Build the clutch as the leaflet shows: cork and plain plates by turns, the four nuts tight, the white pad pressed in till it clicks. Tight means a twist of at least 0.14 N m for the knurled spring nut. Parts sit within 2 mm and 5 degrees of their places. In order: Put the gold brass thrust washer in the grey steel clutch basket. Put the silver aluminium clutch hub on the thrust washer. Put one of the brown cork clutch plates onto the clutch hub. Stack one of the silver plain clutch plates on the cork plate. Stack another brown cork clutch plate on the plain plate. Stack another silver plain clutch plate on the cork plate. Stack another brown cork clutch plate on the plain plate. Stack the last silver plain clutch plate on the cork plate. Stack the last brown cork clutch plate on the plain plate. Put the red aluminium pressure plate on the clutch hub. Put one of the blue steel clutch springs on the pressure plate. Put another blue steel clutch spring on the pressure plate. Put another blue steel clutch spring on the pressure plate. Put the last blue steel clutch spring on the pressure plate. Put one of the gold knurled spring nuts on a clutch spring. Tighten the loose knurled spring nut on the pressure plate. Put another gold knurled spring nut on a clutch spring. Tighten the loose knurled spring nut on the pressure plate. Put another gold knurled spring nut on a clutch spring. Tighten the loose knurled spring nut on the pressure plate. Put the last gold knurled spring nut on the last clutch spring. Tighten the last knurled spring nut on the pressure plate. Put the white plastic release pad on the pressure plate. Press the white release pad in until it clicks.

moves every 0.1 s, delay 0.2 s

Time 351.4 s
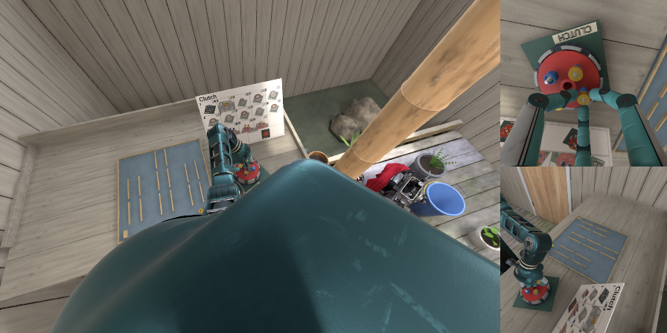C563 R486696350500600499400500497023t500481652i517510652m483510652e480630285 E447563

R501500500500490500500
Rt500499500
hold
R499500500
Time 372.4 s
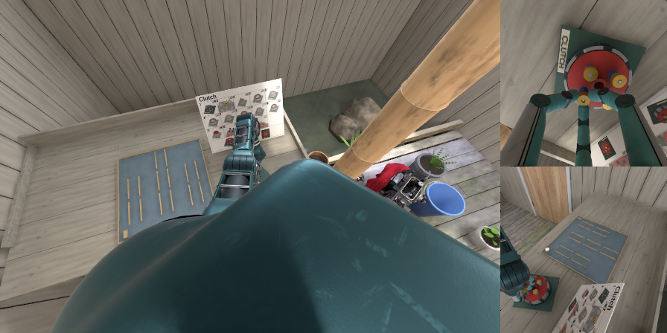C563 R502695349500600500454500589018t500482652i515509652m485509652e491615304 E447563

R500500499501449500500
R500500499501449500500
R500500499500450499500t500500499
R500500499500449499500
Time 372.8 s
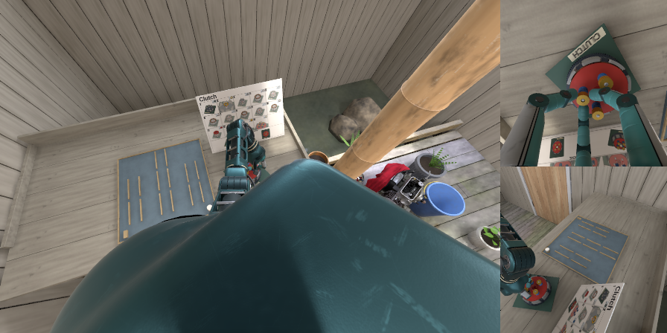C563 R502696349499600500406499535021t500480652i516510652m484509652e487626292 E447563

R500501499500449500500m499501500
R500501499500449500500t500499500i501500500m498501500
R500500499501450500500t500499501
R501500499501450500500t500499501i501501501
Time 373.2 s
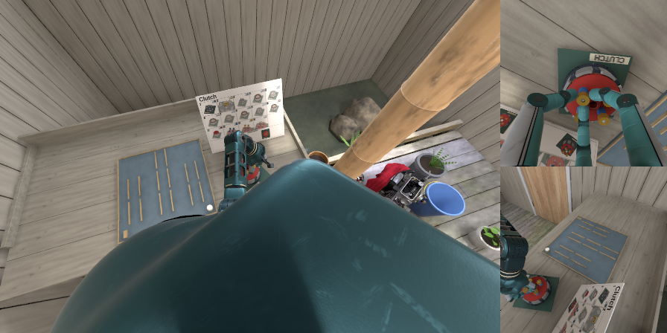C563 R502696349500600499408499461022t500480651i517510652m484509652e487635278 E447563

R501500500501453500500
R501500501501470500500m499501500
hold
hold
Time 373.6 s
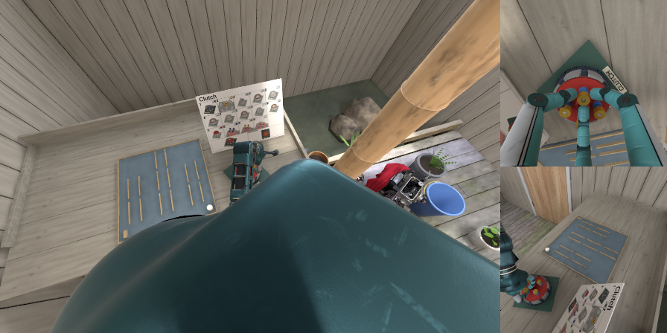C563 R502696349500600500455500411025t500479652i518510653m482510652e489639268 E447563

hold
R500500499
Rt500503500i497498500m502499501
Rt500505500i495497500m503498500
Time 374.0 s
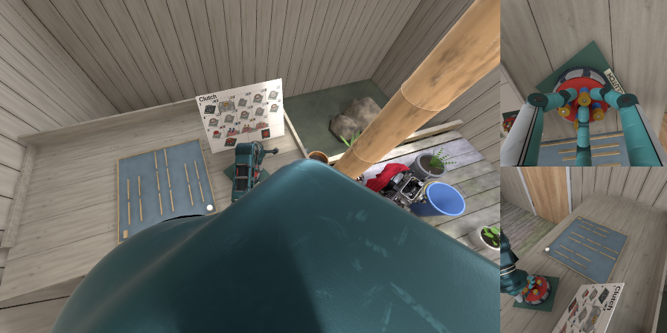C563 R502696349500600501458500409026t500479652i518510653m481511652e490639267 E447563

Rt500505500m504498500
R500500500499501500500t500501500i498499499m502499499
R500500500500503500500t500503498i494497497m505497498
R499500500500506500500i495497497m504498498
